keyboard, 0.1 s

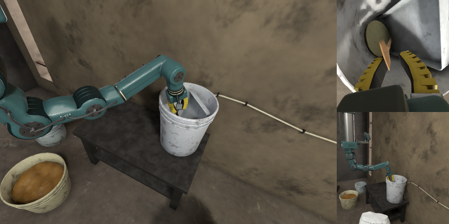R 101 525 585, 23 95 23, 89 -30 34, 27. Base. Camera 829, 7 69 73, 99 -10 0

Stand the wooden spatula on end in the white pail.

> a1 r15 s1 x1
